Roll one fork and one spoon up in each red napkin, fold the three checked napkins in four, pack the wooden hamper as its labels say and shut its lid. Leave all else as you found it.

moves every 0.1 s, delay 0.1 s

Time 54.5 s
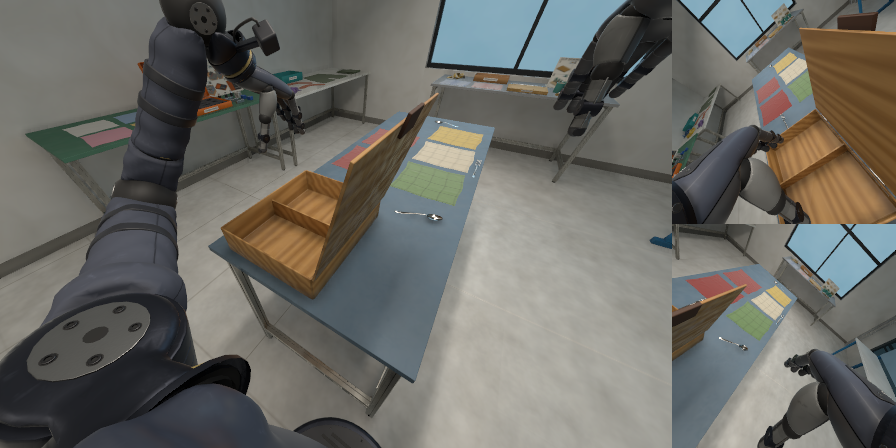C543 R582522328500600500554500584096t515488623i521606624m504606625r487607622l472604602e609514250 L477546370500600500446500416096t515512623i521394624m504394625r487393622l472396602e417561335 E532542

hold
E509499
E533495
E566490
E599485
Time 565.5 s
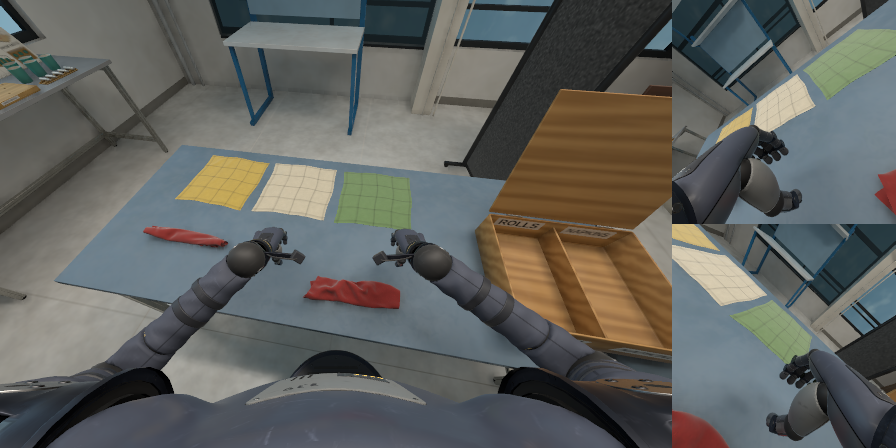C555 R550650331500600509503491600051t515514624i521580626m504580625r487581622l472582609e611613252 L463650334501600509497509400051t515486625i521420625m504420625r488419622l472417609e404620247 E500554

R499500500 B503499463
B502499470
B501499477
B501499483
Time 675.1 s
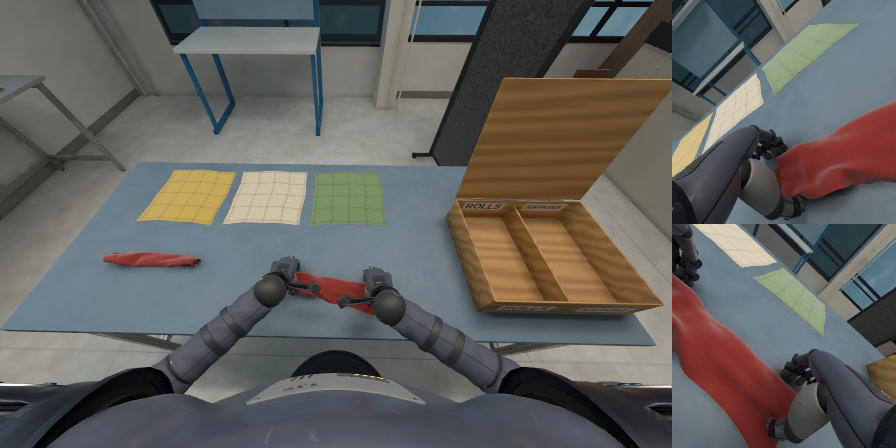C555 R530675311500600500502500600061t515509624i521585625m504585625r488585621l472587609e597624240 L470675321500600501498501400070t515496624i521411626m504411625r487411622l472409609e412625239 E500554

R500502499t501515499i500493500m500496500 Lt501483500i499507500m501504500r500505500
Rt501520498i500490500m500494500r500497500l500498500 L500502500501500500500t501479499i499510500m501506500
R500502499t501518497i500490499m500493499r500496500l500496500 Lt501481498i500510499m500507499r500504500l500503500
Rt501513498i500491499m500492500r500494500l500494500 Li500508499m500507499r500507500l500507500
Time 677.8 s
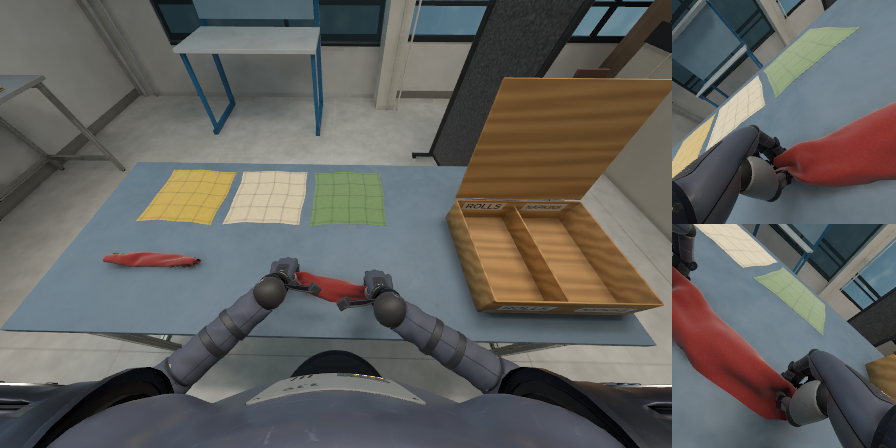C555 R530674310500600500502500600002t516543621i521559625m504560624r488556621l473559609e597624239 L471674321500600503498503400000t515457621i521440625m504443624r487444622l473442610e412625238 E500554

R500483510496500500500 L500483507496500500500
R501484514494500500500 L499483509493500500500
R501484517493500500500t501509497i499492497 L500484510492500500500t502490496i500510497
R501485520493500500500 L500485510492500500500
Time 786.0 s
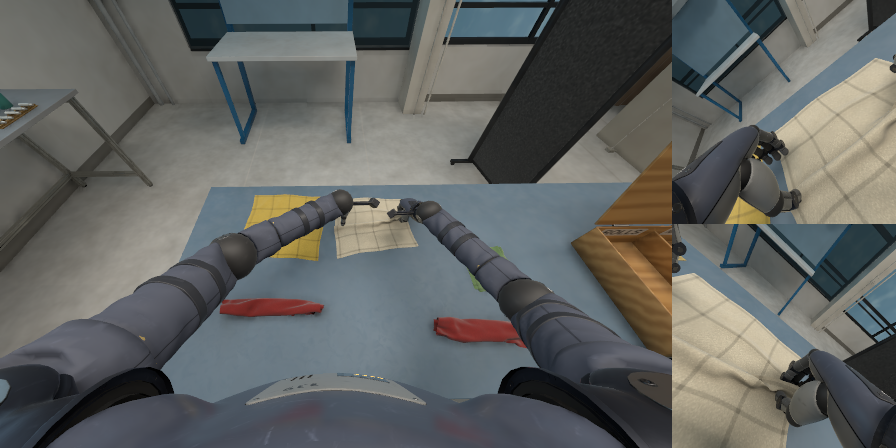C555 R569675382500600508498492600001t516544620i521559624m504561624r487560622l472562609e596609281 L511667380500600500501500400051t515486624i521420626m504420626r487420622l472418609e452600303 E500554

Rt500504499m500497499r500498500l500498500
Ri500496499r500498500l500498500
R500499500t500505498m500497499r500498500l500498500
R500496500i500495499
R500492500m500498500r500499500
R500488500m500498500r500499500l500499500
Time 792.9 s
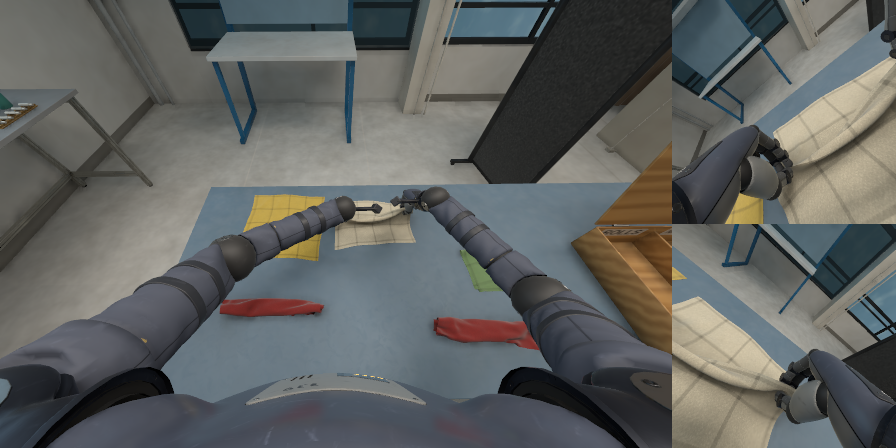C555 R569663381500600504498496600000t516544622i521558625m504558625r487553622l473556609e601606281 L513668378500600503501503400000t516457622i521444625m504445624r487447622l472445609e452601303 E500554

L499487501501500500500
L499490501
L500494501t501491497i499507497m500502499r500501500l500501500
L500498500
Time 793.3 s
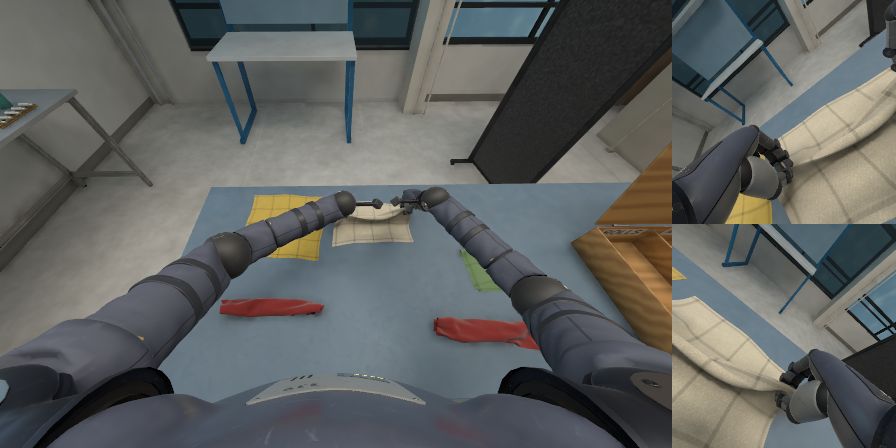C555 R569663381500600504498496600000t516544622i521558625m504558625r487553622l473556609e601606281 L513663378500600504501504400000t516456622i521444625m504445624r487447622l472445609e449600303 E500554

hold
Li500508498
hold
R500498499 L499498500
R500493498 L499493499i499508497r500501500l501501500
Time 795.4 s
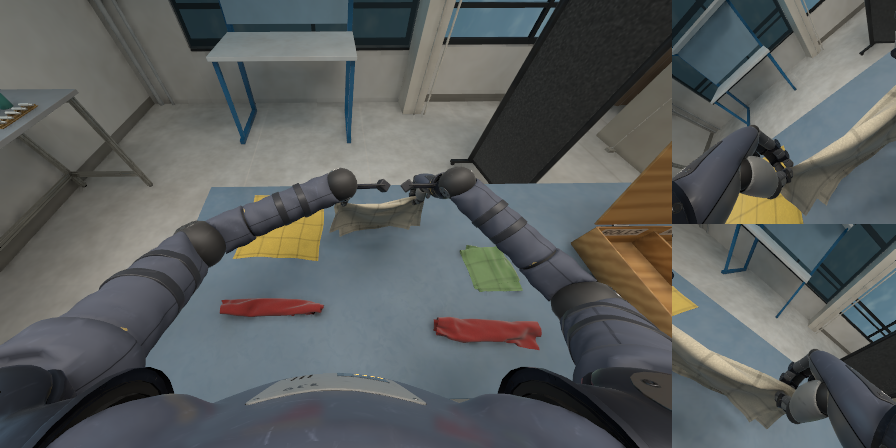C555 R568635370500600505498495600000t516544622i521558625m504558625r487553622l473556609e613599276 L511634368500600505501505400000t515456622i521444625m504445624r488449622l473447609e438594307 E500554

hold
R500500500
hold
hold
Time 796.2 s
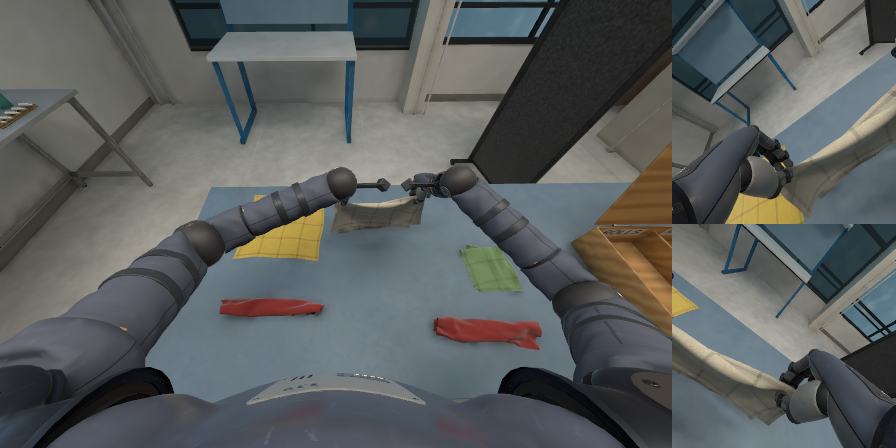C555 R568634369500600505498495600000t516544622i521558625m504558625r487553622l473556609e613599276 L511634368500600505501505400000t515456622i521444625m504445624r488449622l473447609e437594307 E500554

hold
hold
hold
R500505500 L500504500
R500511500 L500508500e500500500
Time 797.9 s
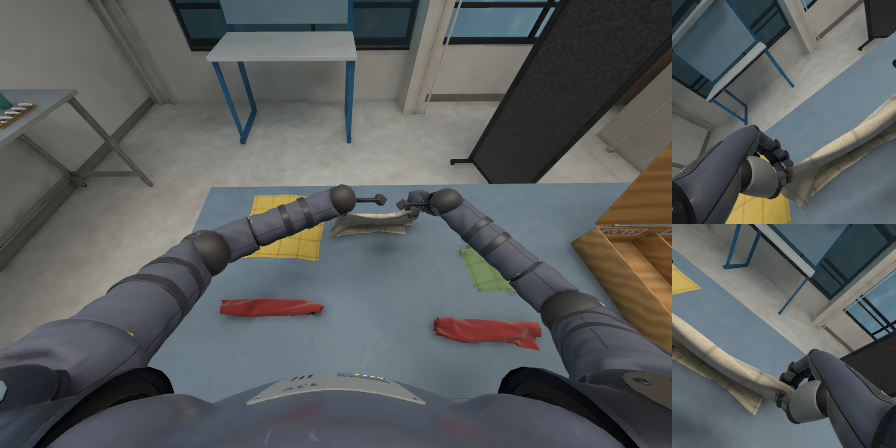C555 R569652369500600504498496600000t516544622i521558625m504558625r487553622l473556609e610604273 L511648368500600504501504400000t515456622i521444625m504445624r488449622l473447609e439599304 E500554

hold
hold
hold
R500491497 L500491496
R501482493 L501483492
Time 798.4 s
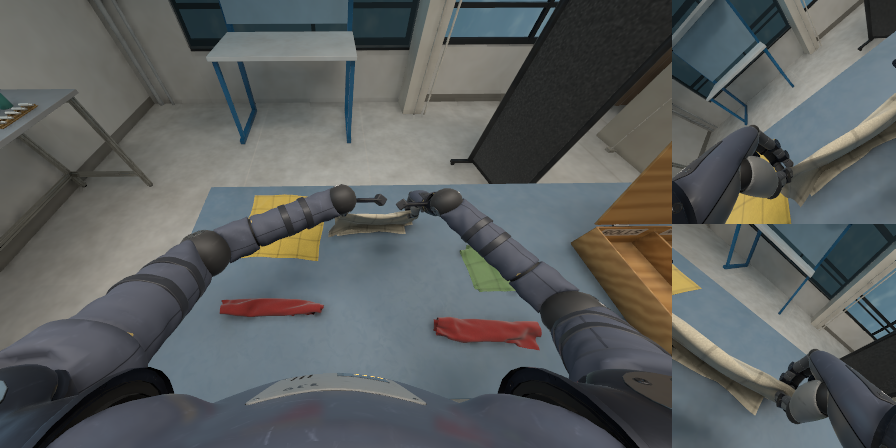C555 R569652369500600504498496600000t516544622i521558625m504558625r487553622l473556609e610604273 L511647368500600504501504400000t515456622i521444625m504445624r488449622l473447609e439599304 E500554

R501476489 L501478488e495493505
R502475486 L501477486
R501477484 L501479483
R501481481499500500500 L502483480
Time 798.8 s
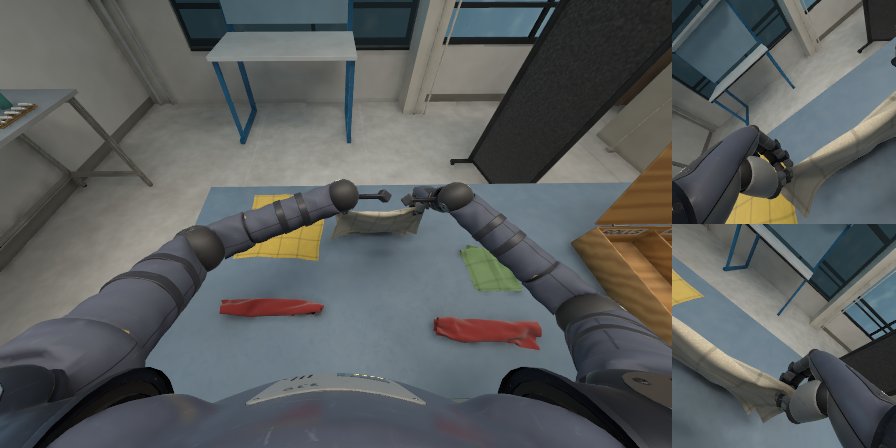C555 R570642364500600504499496600000t516544622i521558625m504558625r487553622l473556609e614601271 L512638363500600504501504400000t515456622i521444625m504445624r488449622l473447609e437596305 E500554

R501486477e515490489 L501488475498500500500
R501489472498500501500 L501491471
R501492466 L501493466498500501500
R501493463498500500500 L501493463
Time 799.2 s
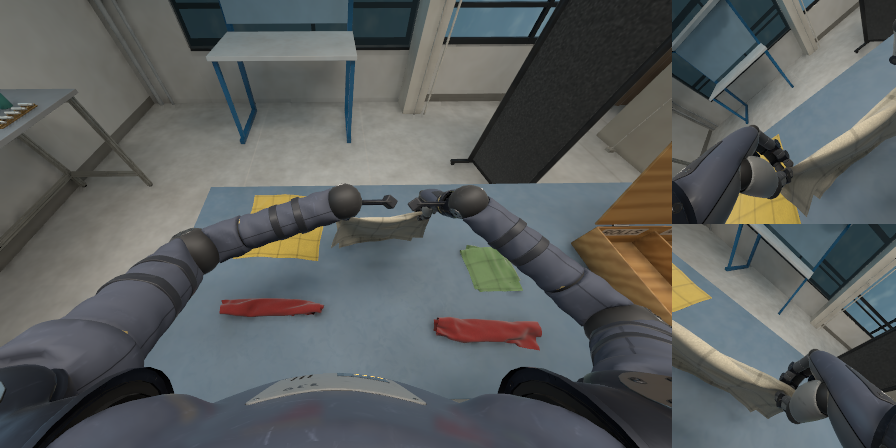C555 R570636353500600503499497600000t516544622i521558625m504558625r487553622l473556609e620598266 L512633351500600502501502400000t515456622i521444625m504445624r488449622l473447609e435597304 E500554

R501495461 L501495462498500500500e498506495
R501497461498500500500 L501498462e499506495
R501499463497500500500 L501500464497500500500e501507494
R501500465497499500500 L501500466497500500500e503508494
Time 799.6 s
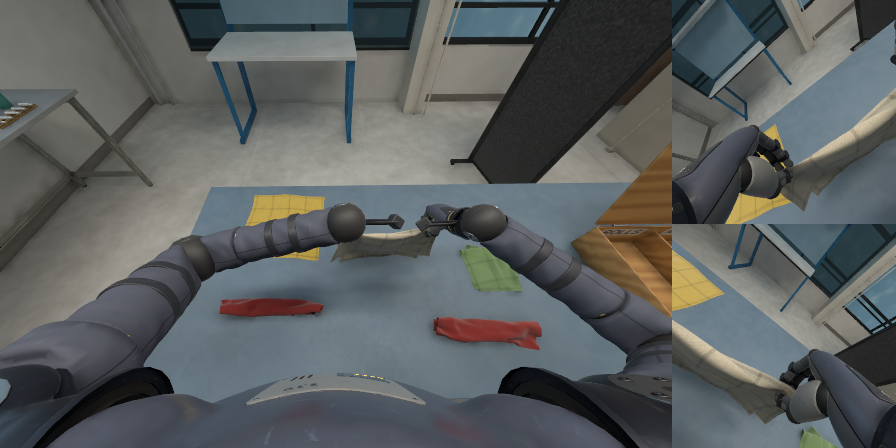C555 R570634337500600501499499600000t516544622i521558625m504558625r487553622l473556609e627593256 L512631335500600501501500400000t515456622i521444625m504445624r488449622l473447609e434600302 E500554

R501501467497499500500 L501501468497500500500e504508494
R500502469496500500500 L501502469497500500500e504508494
R500502472 L501502471497500500500
R501503474497500500500 L501502474497500500500
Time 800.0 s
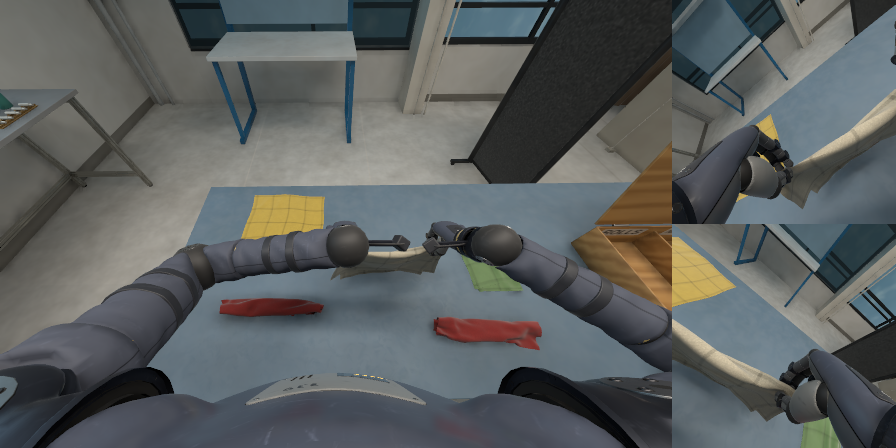C555 R570635323500600496498504600000t516544622i521558625m504558625r487553622l473556609e633587248 L513632321501600496502496400000t515456622i521444625m504445624r488449622l473447609e434604299 E500554

R501503477 L501503478497500501500
R500504481498500500500 L501504482
R500506492497500500500 L500507493497500500500
R500510503496500500500 L499511504496500500500
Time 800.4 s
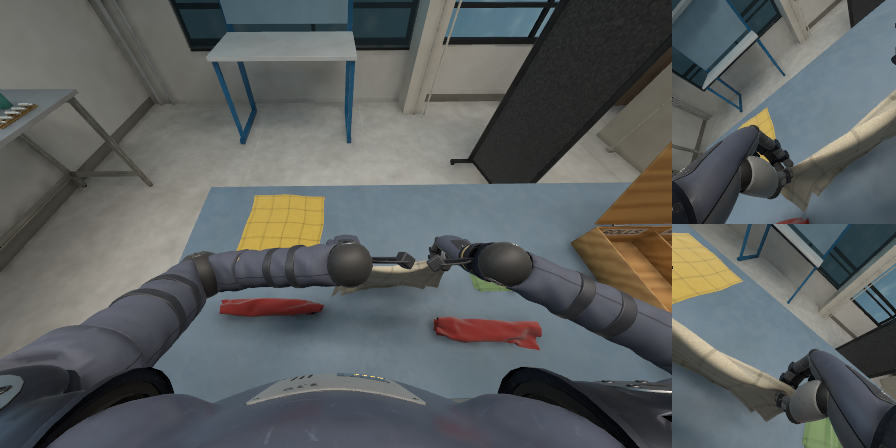C555 R570636314500600493498507600000t516544622i521558625m504558625r487553622l473556609e636582244 L513633313500600493502493400000t515456622i521444625m504445624r488449622l473447609e436607297 E500554

R499513510496500500500 L499514511496500500500
R499514512496500500500 L499515513496500500500
R499515513496500499500 L499516514495500500500
R500516514496500499500 L500517514495500500500
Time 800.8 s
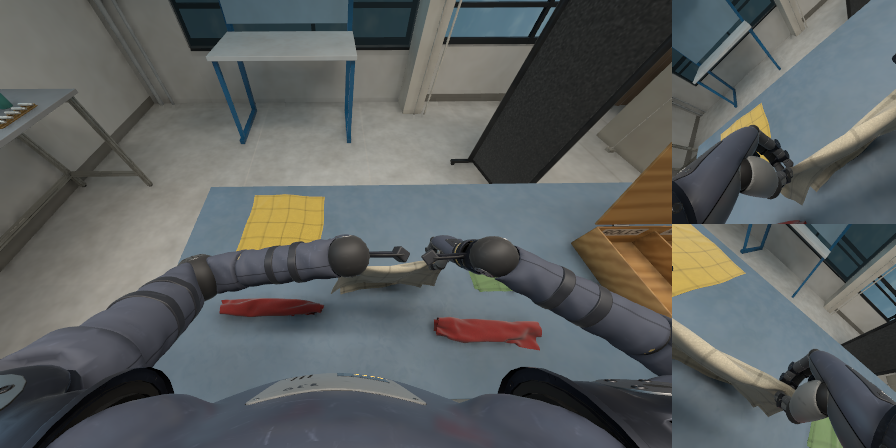C555 R570642317500599487498513599000t516544622i521558625m504558625r487553622l473556609e633586245 L513639316500599487502487401000t515456622i521444625m504445624r488449622l473447609e435608295 E500554

R499517515495500500500 L500518516495500499500e496498501
R499517517495500500500 L499519518495500499500
R499517519495500500500 L499520520495500499500
R500517520495500500500 L499520521495500500500
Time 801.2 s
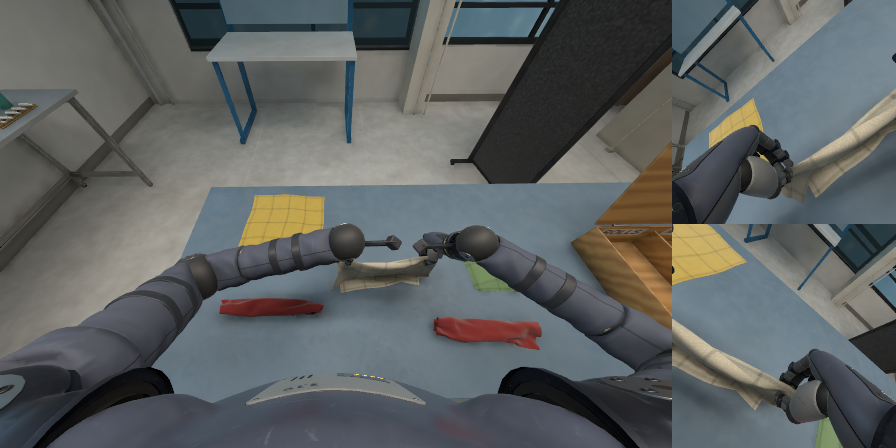C555 R570648323500598481498519598000t516544622i521558625m504558625r487553622l473556609e628594251 L513646323500598480502480402000t515456622i521444625m504445624r488449622l473447609e434607296 E500554

R500517520495500500500 L499519521495500500500
R500518521495500500500 L500519522494500500500
R499517521494500500500 L499520522494500499500
R499516522494500499500 L499520523494500499500
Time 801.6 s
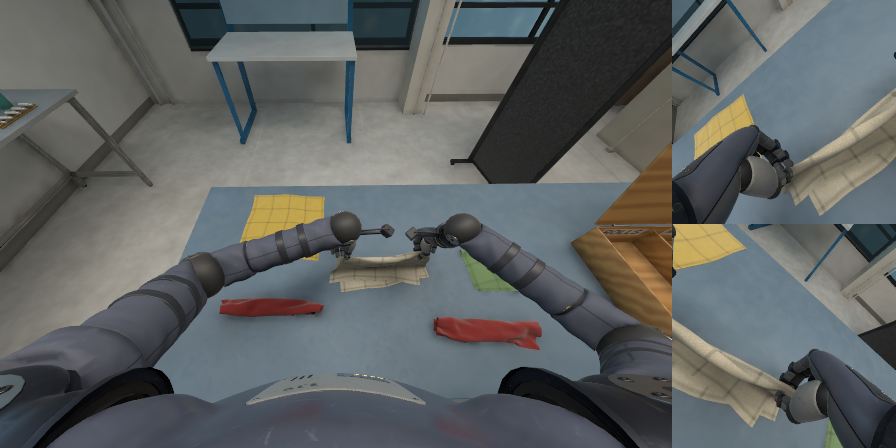C555 R570657333500596472498528596000t516544622i521558625m504558625r487553622l473556609e622599258 L513656333500595470501470405000t515456622i521444625m504445624r488449622l473447609e436607296 E500554

R499516523494500499500 L499519523494500500500
R499515522494500500500 L499518522494500500500
R499514521494500500500 L499517522494499499500
R500513521495500499500 L499515521495499499500
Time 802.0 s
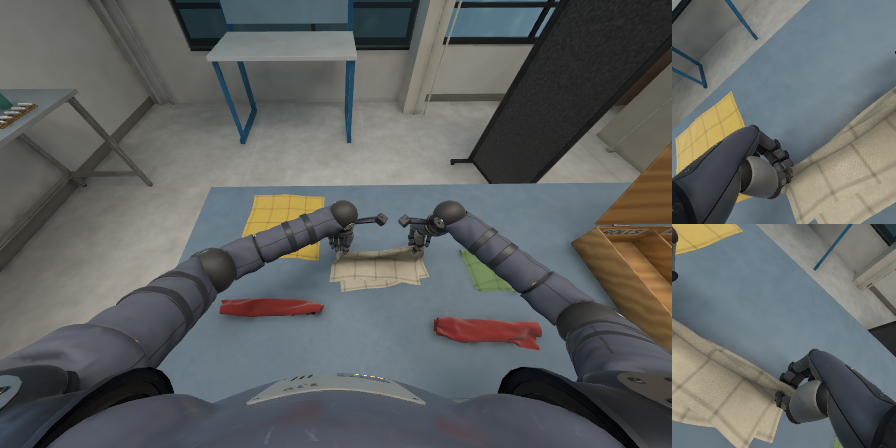C555 R570664342500593462498538593000t516544622i521558625m504558625r487553622l473556609e614603268 L512664342500592461501461408000t515456622i521444625m504445624r488449622l473447609e441606298 E500554

R499512520495500500500 L499513521496500500500
R499512519495500500500 L499512521496500500500
R500511517496500499500 L500510519496500500500
R500510516496500499500 L500508518496500500500
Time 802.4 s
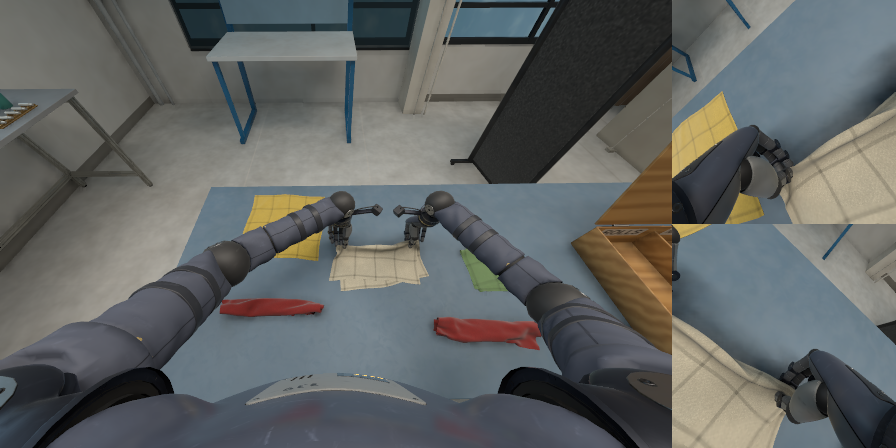C555 R570669350501589455498545589000t516544622i521558625m504558625r487553622l473556609e606605277 L512670351501589454502454411000t515456622i521444625m504445624r488449622l473447609e448603301 E500554

R500509514496500500500 L500507516497500500500
R499507511497500500500 L499505514498500500500e514487508
R500504506 L499503508e507490507
R500501502
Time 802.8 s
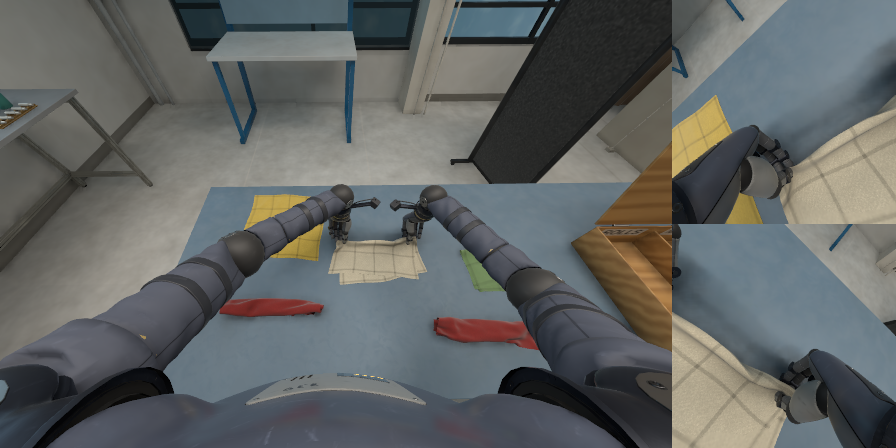C555 R570672355501586450498550586000t516544622i521558625m504558625r487553622l473556609e599604284 L512672357501586450501450414000t515456622i521444625m504445624r488449622l473447609e456599303 E500554

hold
hold
hold
R500500502t500507497i500493498 L500500502
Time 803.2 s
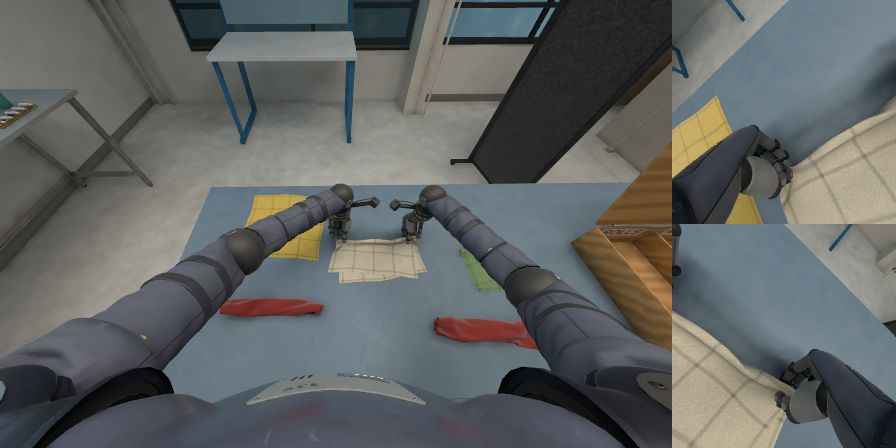C555 R570672355501587450498550587000t516544622i521558625m504558625r487553622l473556609e599604285 L512672357501587450501450413000t515456622i521444625m504445624r488449622l473447609e457598304 E500554

R500499504t500501499i500497499m500500499r500503500l499503500 L500499505t501497499i499504498m500499500r500497500l499497500
R499496508502500500500t499489502i500505501m500507501r500511500l500508500 L500495508502500500500t500511502i500493500m500491501r500489500l499492500e500492505
R500493509504500500500t499488503i500505501m500505501r500509500 L500492509505500500500i500496500m500494501r500492500l500493500e495492506
R500487507509500500500t499481502i500513501m500512501r500512500l500514500 L500487507509500500500t500519502i500487501m500488501r500490499l499487500e485496504
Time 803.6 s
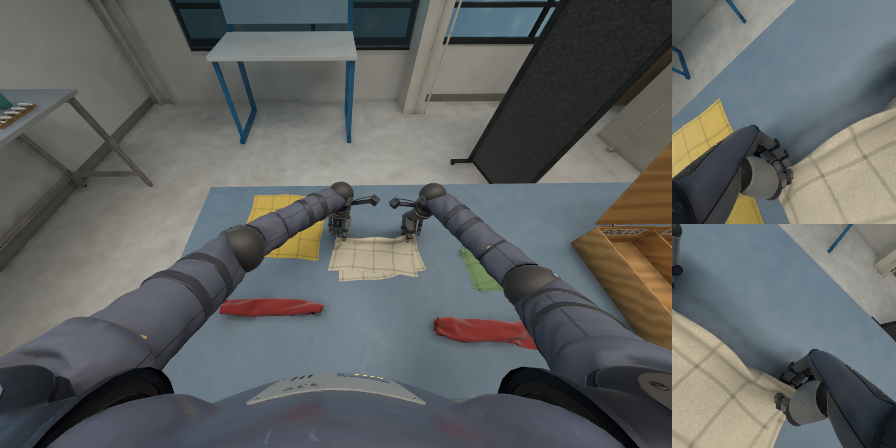C555 R569672358501588452498548588007t516538623i521560625m504561625r487560622l472561609e598604286 L512671360501588452502452412005t515461623i521441625m504440625r487443622l472442609e457596305 E500554

R500482503512500500500t500493501i500504500m500503500r500504500l500505500 L499483504511500500500t500507500i500496500m500497500r500495500l500493500e477501501
R500483499511500501500t500490500i500509500m500509500r500510500l500510500 L499482500511500500500t500510500i500491500m500491500r500490500l500488500e477502500
R500486497508500501500t500497500i500502500m500502500r500503500l500502500 L500484496510500500500t500502500i500498500m500498500r500495500l501496500
R500487495508500500500t500492500i500507500m500507500r500508500l500508500 L501486493510500501500t500509500i500491500m500491500r500489500l501490500
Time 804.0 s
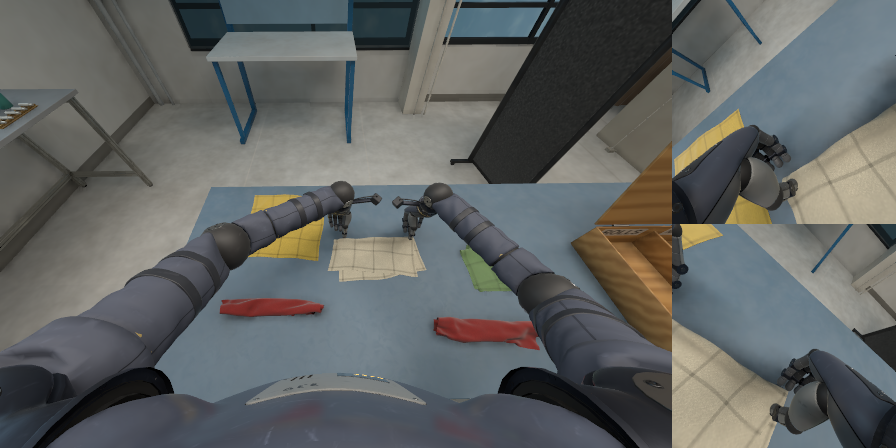C555 R570665360501594466498534594031t515524624i521570626m504570625r487570622l472572609e603604282 L512665362501594466501466406028t515474624i521432625m504431625r487433622l472429609e450596307 E500554

R500487493509500500500i500505500l500505500 L500487490510500501500
R501489489510500501500 L498489485510500500500
R502491484510500501500e520498477 L496491481510500500500
R504493478510500500500e522496473 L492493475509500500500
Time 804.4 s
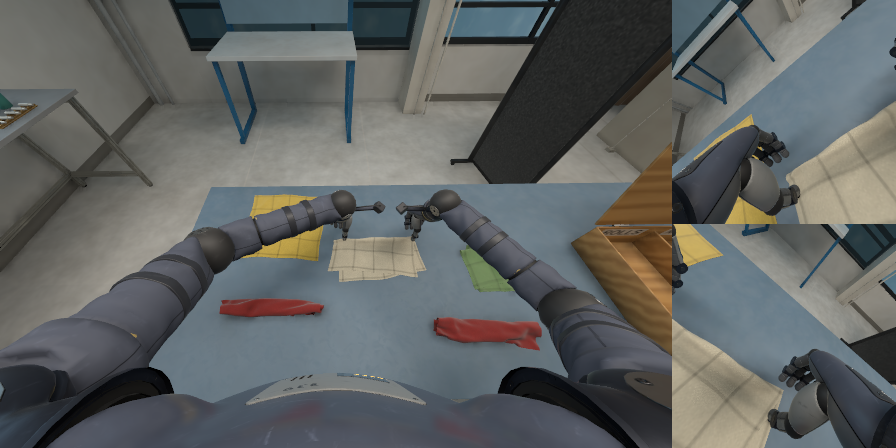C555 R570660356500598479498521598042t515519624i521575626m504575625r487576622l472578609e610604274 L512660357500598481502481402042t515481624i521425625m504424625r487424622l473422609e441597305 E500554

R506494474510500500500 L488495471508500500500
R508496471509500500500 L483498467508500500500
R509497469508500501500 L481498465507500500500e470506486
R508498469507500501500 L481499466506500501500e474504487
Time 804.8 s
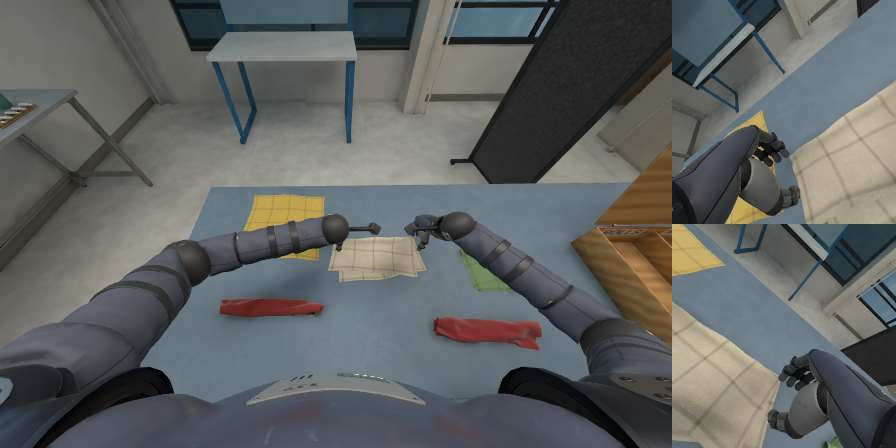C555 R572658347501600492498508600042t515518624i521575626m504575625r487576622l472578609e619602261 L507658347501600493502493400042t515482624i521424625m504424625r487424622l473422609e430601300 E500554

R507499474505500500500 L484499472505500501500e479504488
R504500485503500500500 L491500483
R502500496
hold
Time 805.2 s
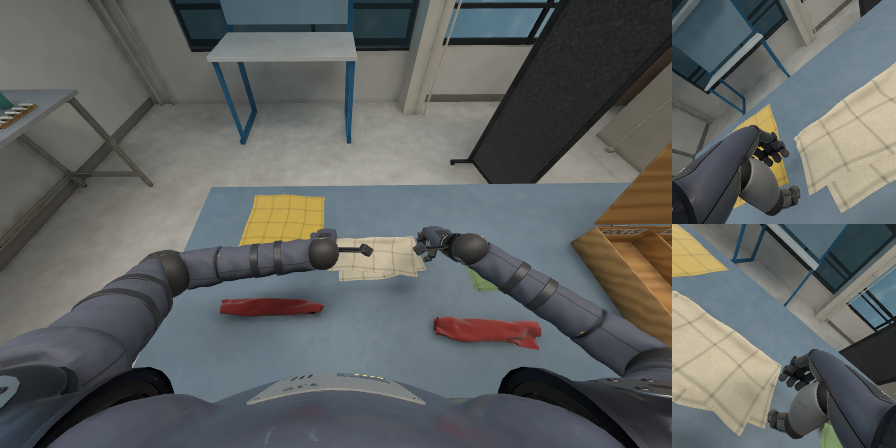C555 R575657337500600501498499600042t515518624i521575626m504575625r487576622l472578609e626598250 L500657336500600500502500400042t515482624i521424625m504424625r487424622l473422609e421603296 E500554

hold
hold
hold
R500500498
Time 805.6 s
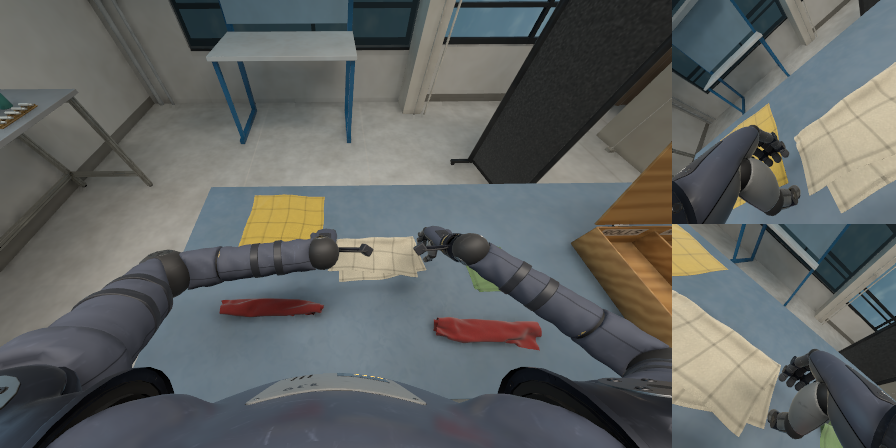C555 R575658337500600500498500600042t515518624i521575626m504575625r487576622l472578609e626598249 L500658335500600500502500400042t515482624i521424625m504424625r487424622l473422609e421603295 E500554

L499500500
R500500500
hold
L500500500
hold
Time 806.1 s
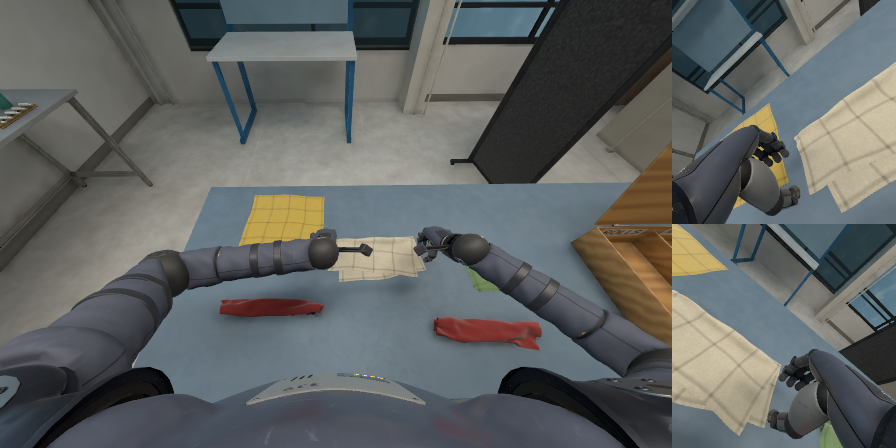C555 R575658337500600500498500600042t515518624i521575626m504575625r487576622l472578609e626598249 L500658335500600500502500400042t515482624i521424625m504424625r487424622l473422609e421603295 E500554

R500502499 L504501497
R502506497 L509503492501500500500
R503510495501500500500t500501500i500499500r500499500l500499500 L514506487502500500500t500499500i500501500m500501500r500501500l500501500
R504512494502500500500 L517508484
R504514495502500500500m500499500 L517511483502500500500t500497500i500502500
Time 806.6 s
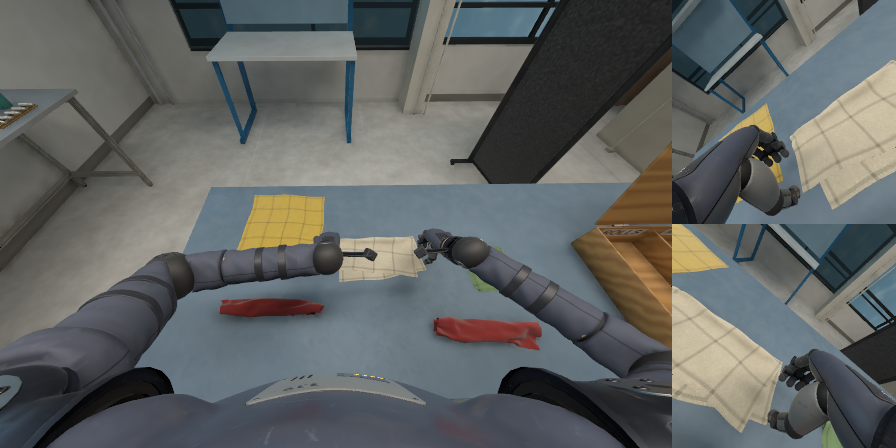C555 R576660336500600501498499600042t515518624i521575626m504575625r487576622l472578609e626598248 L504659333500600501502501400042t515482624i521425625m504424625r487424622l473422609e424605294 E500554

R503515495i500499500r500499500 L517514485t500493500i500504500m500501500r500501500
R502516496502500500500 L514516488502500500500t500498500i500501500r500501500l500501500
R502517497 L510517490502500500500t500502500e511507496
R501516498502500500500 L507517493502500500500
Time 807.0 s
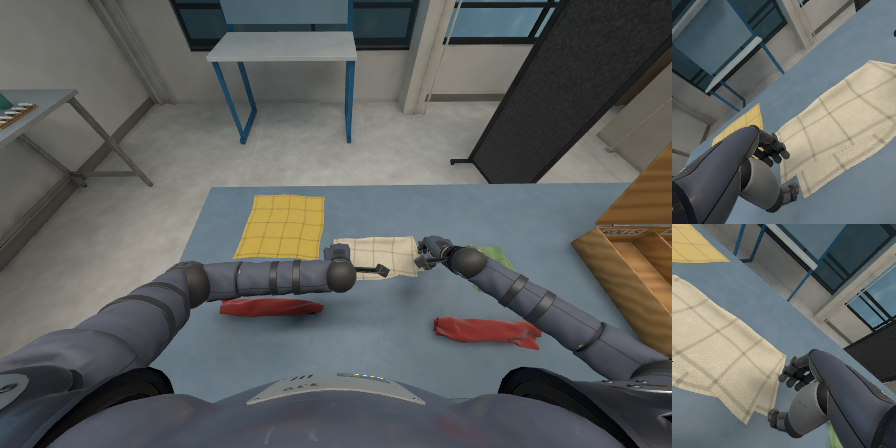C555 R577666334500600503498497600040t515519624i521574626m504574625r487575622l472577609e625600245 L510665326500600504502504400035t515477624i521428625m504426625r487425622l473423609e430610292 E500554

R500515499 L503518496
R500514500 L501517499501500500500
R500512500 L500516500
R499508500 L500512500
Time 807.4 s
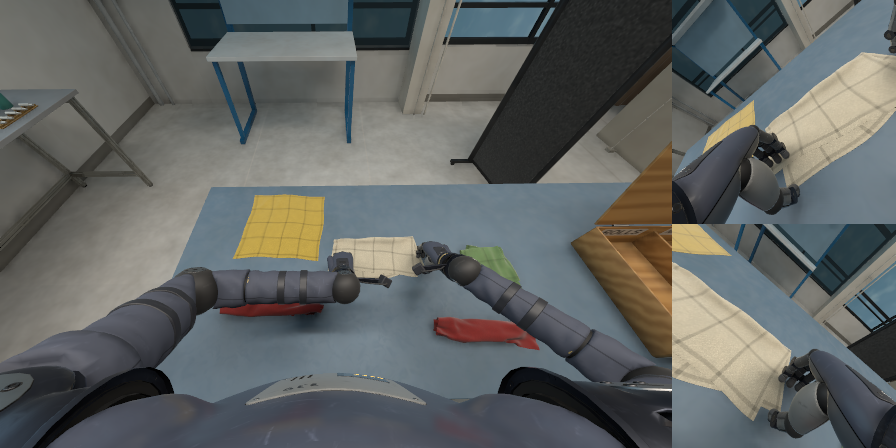C555 R577672333500600505498495600040t515519624i521574626m504574625r487575622l472577609e623603243 L512671324500600505502505400039t515480624i521427625m504426625r487425622l473423609e433612290 E500554

R500504499
hold
Lt500501501
hold
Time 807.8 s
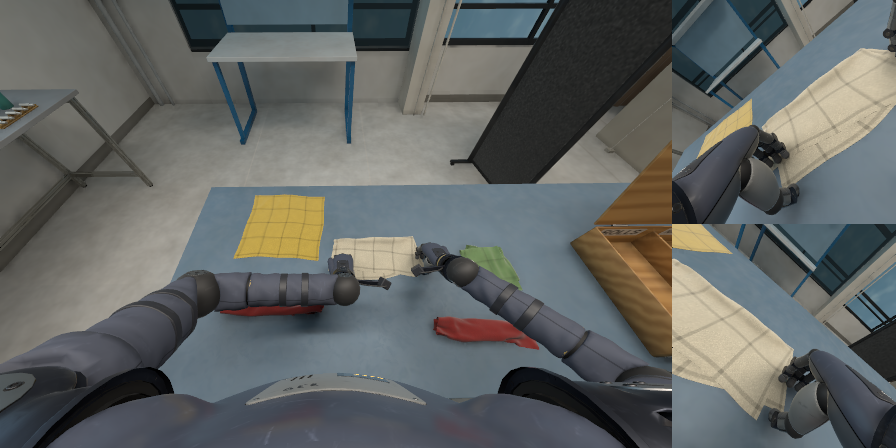C555 R577674334500600505498495600039t515520624i521574626m504574625r487575622l472577609e623603244 L513674325500600506502506400038t515479624i521427625m504426625r487425622l473423609e433613290 E500554

Rt501501500i500498500m500499500r500497500l500497500 Lt500499500i500501500r500503500l500502500
R500504501t501506499i500496499m500498499 L499503501t501494499i500504499m500502500
R500504502t501510499i500494499m500497499r500496500l500496500 L499503502t501491499i500506499m500503500r500504500l500504500
R500504503501500500500t501511498i500495499m500497499 L499503504501500500500t501490498i500505499
